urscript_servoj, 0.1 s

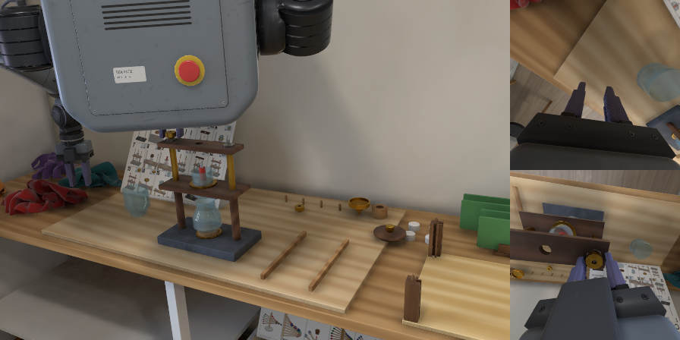R joints 122 -8 -119 105 -50 23 34, 367 78 310, 0 0 -100, 20 98 0, 37. L joints 94 50 -126 84 -57 6 -54, 500 400 143, -1 0 -100, 2 -100 0, 35. Torso joints 590. Base. Camera -848 -170 611, 94 3 -33, 1 -100 -7
servoj([2.1258, -0.1348, -2.0722, 1.8245, -0.8780, 0.3960, 0.5887]) # right
rq_move(154) # right
servoj([1.6397, 0.8781, -2.2057, 1.4740, -1.0010, 0.0968, -0.9458]) # left
rq_move(159) # left
set_torso([0.590])
set_base([0.000, 0.000, 0.0000])

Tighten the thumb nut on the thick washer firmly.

servoj([2.1786, -0.1707, -2.1190, 1.8238, -0.7933, 0.4299, 0.1460]) # right
set_base([0.000, 0.000, 0.0001])
